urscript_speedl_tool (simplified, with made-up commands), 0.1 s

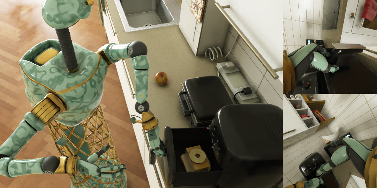R -90 784 414, 84 8 54, 55 -18 -82, 81, tips 13 -10 103, 18 89 104, 3 90 105. L 82 968 539, 54 84 -3, 1 2 100, 18, tips 15 -17 105, 13 -58 106, 5 -36 62. Camera 1121, 0 76 65, 100 1 0

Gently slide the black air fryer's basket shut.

right: speedl(in_tool([-0.001, 0.003, 0.003, 0.00, 0.00, 0.00]), a=5)
right: rq_move(0)
right: set_thumb([0.000, 0.000, 0.000])
right: set_index([0.000, 0.000, 0.000])
right: set_middle([0.000, 0.000, 0.000])
left: speedl(in_tool([-0.105, 0.002, 0.072, 0.00, 0.00, 0.00]), a=5)
left: rq_move(221)
left: set_thumb([0.002, -0.011, 0.001])
left: set_index([0.000, 0.018, 0.000])
left: set_middle([0.000, 0.000, 0.000])
